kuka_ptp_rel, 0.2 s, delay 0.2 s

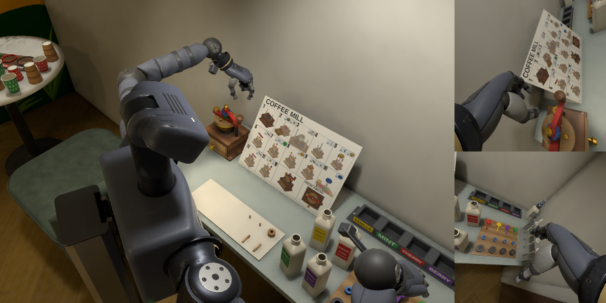R joints 72 84 -53 131 -105 80 -134, 441 -329 1140, 0 0 -100, 100 0 0, 96, tips 15 -12 123, 21 106 124, 4 106 125, -13 107 122, -28 104 102. L joints 49 85 -43 80 111 -64 -42, 507 533 1068, 4 -3 -100, -85 52 -5, 22, tips 15 -21 124, 15 -72 125, 6 -43 74, -10 -40 66, -21 -39 60. Torso joints 751. Base. Camera -23 -544 1939, 28 66 -70, 91 -41 -1

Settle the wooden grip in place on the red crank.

R: PTP_REL {A1 0.04, A2 0.05, A3 0.04, A4 0.12, A5 0.03, A6 0.04, A7 0.07}
L: PTP_REL {A1 1.09, A2 -1.47, A3 0.00, A4 1.64, A5 -1.14, A6 -5.89, A7 -6.06}
L: GRIP(24.9)
